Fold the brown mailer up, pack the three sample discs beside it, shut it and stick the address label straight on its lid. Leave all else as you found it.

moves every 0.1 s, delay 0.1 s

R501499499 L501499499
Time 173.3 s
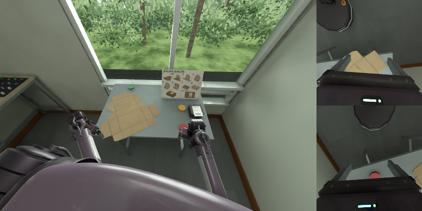C552 R553681312500600500404500528110e558629221 L392681324500600500404500528110e447629252 E516551

hold
L501498502501501501500
R500500498 L502495508502503502500
L504493514503504503500
L507491520504505504500
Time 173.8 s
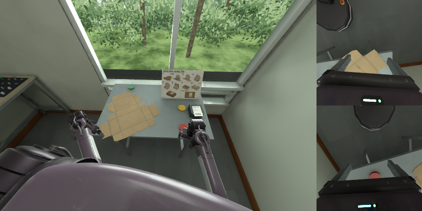C552 R553681312500600500404500528110e558629221 L392681326499600501405498530110e447629252 E516551

L509488525504507505500
L512485530505509505500
L517484534507511506500
L522481538509513507500
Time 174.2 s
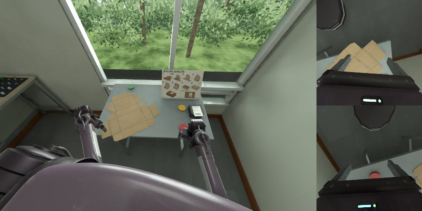C552 R553681312500600500404500528110e558629221 L396676337492599508409490539110e444628254 E516551

L528479541510514507500
L536477543510516506500
L544476544511518506500e490497511
L553476544512520505500e489497512
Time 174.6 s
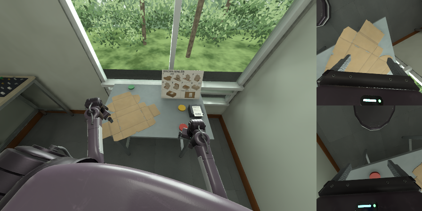C552 R553681312500600500404500528110e558629221 L408667356486596524421474556110e442628256 E516551

L562476541512522504500
L571475538512524503500
L581474535512526503500e496495520
L588473531512528502500e495493525
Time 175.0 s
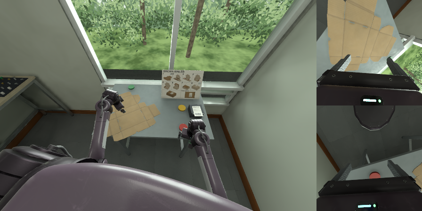C552 R553681312500600500404500528110e558629221 L435657374490589544445458572110e438626262 E516551

L592473525512530502500e499492528
L594472520512531502500e503490531
L595472513512533503500e504487534
L593473506511533505500e505485536
